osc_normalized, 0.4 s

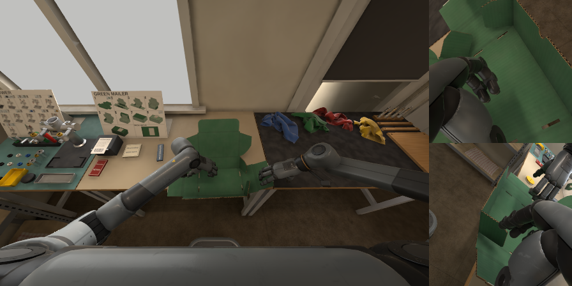R 386 -274 934, 1 3 -100, 0 100 3, 96, tips 17 -13 122, 29 106 123, 6 107 125, -18 107 121. L 436 62 895, -3 23 -97, -14 96 23, 83, tips 17 17 120, 27 -81 104, 6 -85 111, -16 -79 105. Base. Head 0 52. Camera 126 -2 1548, 61 0 -79, 0 -100 0

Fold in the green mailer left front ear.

[0.208, 0.552, 0.011, 0.000, 0.000, 0.000, -1.00, 0.000, 0.000, 0.000, 0.000, 0.000, 0.000, 0.000, 0.000, 0.000, 0.000, 0.000, 0.000, -0.325, 0.448, 0.088, -0.123, -0.011, 0.095, -0.74, 0.000, 0.000, 0.000, 0.000, 0.000, 0.000, 0.000, 0.000, 0.000, 0.000, 0.000, 0.000, 0.000, 0.000, 0.000, 0.000, 0.000]
